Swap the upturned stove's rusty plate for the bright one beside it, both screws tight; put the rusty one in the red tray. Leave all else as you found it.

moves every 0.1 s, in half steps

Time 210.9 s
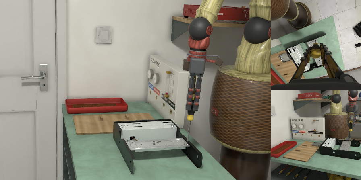C516 R560600555499600500486499401031e605448602

R501506504498622500500
R501506504499622502500
R503506503500622502500
R503506503500622502500
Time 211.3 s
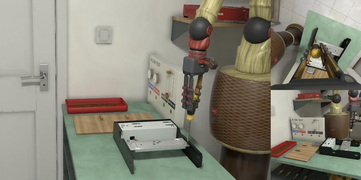C516 R560600555499600501415500448031e605448602

R501506506500622502500
R501506506499622502500
R501506506500622502500
R503506503500614502500
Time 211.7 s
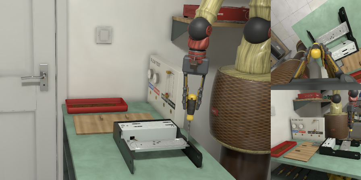C516 R560600555500600501402499521031e605448601

R503506503500572502500
R503506505500528502500
hold
R501506506500502500500
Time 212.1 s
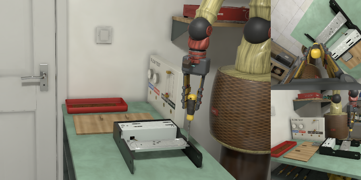C516 R560600555500600501414499551031e605448601

hold
hold
R503494503
R503484503500494502500
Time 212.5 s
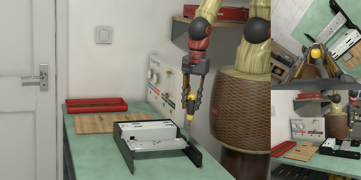C516 R560599555500600501414499551031e605448601

R503482503500456500500
R503488503500416500500
R503494503500394498500
R501496504498390499500
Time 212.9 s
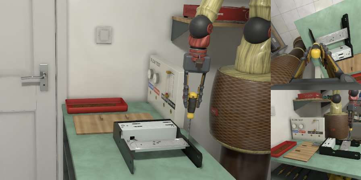C516 R560598555499600501400499492031e606447602

R501496504498390500500
R501496504500390500500
R503496503500390500500
R502498501500390500500
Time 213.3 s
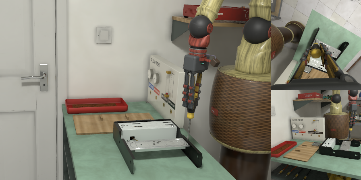C516 R560598555499600500436499423031e607447603

R501498504500390500500
R501496504500390500500
R501496504500390500500
R501496504500390500500
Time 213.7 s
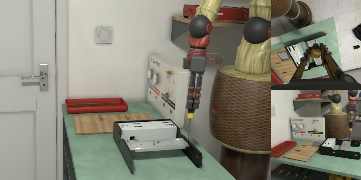C516 R560598555499600499512499401031e607447603

R502496501500390500500
R502496501500390500500
R500496502500388500500
R501498504500396500500
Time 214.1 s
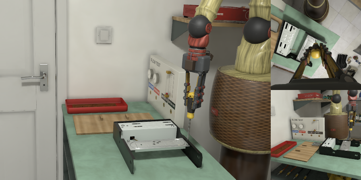C516 R560598555500600499580499440031e606447603

R501508504500434500500
R503516503500482500500
R503512503500540500500
R503506503500586500500
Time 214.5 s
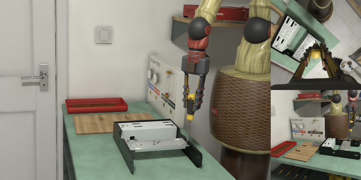C516 R560600555500600499579499439031e605448602

R503506503500608500500
R503506503500612500500
R503506503500612500500
R503506503500612500500
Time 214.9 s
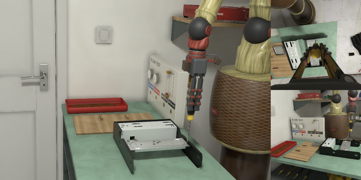C516 R560600555500600500511500401031e605448602

R503506503499612502500
R503506505499612502500
R503506505499614502500
R501506504500614500500
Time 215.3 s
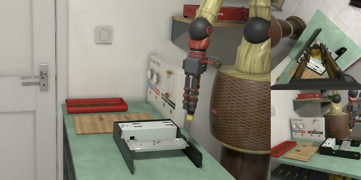C516 R560600555499600500436499424031e605448602

R501506504500612500500
R503506503500612502500
R505506505500612502500
R503506505499612502500
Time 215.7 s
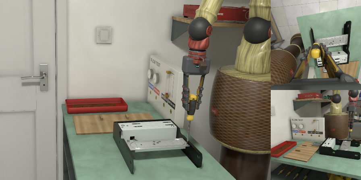C516 R560600555499600501400500493031e605448601

R503506505499614502500
R501506504500606500500
R501506504500568500500
hold
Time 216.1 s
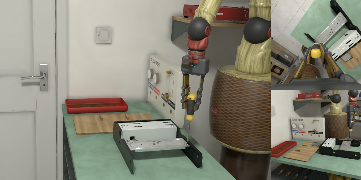C516 R559600555500600501413500549031e604448601

Re505510503
hold
hold
R503494503
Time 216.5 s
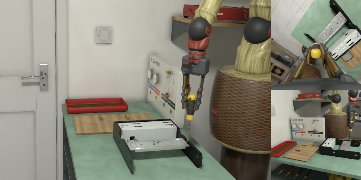C516 R559600555500600501414500551031e605449601

R503484503500494502500
R503484503500454500500
R503488505500408500500
R503494505500386500500
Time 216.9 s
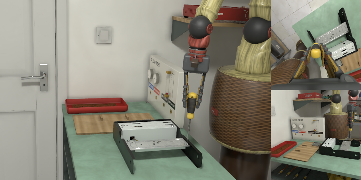C516 R560598555499600501400499509031e606447603

R502496501498382500500
R502496501500380498500
R501496504500380498500
R501496504500382500500
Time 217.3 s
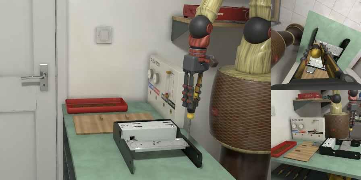C516 R560598555499600500422499438031e607447603

R501496504500382500500
R503496503500380500500
R503498503500380500500
R501498504500380500500
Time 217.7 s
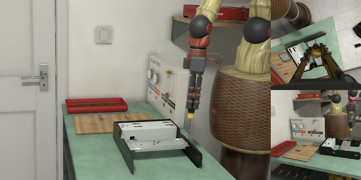C516 R560598555499600499508499400031e607447603

R500496502500380500500e498508499
R500496502500380500500
R501496504500382500500
R501494504500382500500
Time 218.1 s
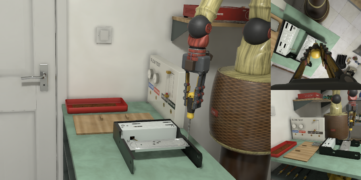C516 R560598555500600499581499442031e607448604

R500496502500380500500
R500498502500380500500
R502498501500380500500
R503496503500380500500
